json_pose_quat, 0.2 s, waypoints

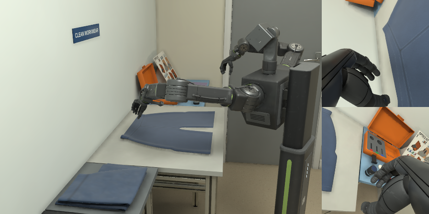R 441 -359 260, 0 0 -100, 100 0 0, 35, tips 12 15 104, 18 63 106, 3 63 105, -10 65 102, -23 66 92. L 645 258 121, 34 20 -92, -71 69 -11, 36, tips 13 -15 104, 18 -63 106, 3 -64 105, -10 -64 102, -23 -66 92. Base. Camera -469 1531 706, 57 -76 -31, -80 -60 -2
{"right": {"position": [0.441, -0.359, 0.260], "rotation": [0.001, -0.707, -0.707, 0.000], "gripper": 0.035, "thumb": [0.012, 0.015, 0.104], "index": [0.018, 0.063, 0.106], "middle": [0.003, 0.063, 0.105], "ring": [-0.010, 0.065, 0.102], "little": [-0.023, 0.066, 0.092]}, "left": {"position": [0.645, 0.258, 0.121], "rotation": [0.200, -0.391, 0.898, 0.024], "gripper": 0.036, "thumb": [0.013, -0.015, 0.104], "index": [0.018, -0.063, 0.106], "middle": [0.003, -0.064, 0.105], "ring": [-0.010, -0.064, 0.102], "little": [-0.023, -0.066, 0.092]}, "base": [0.000, 0.000, 0.000]}

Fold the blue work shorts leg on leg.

{"right": {"position": [0.441, -0.359, 0.261], "gripper": 0.036}, "left": {"position": [0.673, 0.304, 0.081], "rotation": [0.265, -0.272, 0.925, 0.028], "index": [0.018, -0.064, 0.106]}, "base": [0.000, 0.000, -0.001]}
